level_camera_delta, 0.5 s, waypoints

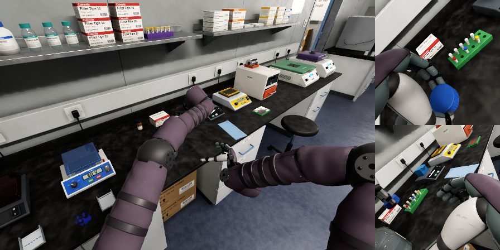R 108 571 586, -73 34 60, 63 0 77, 114, tips 15 -24 137, 21 109 141, 4 109 141, -13 110 136, -28 111 118. L -3 544 774, 1 100 0, 48 0 -88, 41, tips 15 -10 140, 24 -67 141, 6 -66 140, -9 -36 57, -23 -35 52. Camera 723, 0 58 82, 100 0 0

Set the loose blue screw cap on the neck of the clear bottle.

R394501562500499499500t500500500i500500500 L434461465499470500486t501477496i498512496m500511496r500499500l500500500
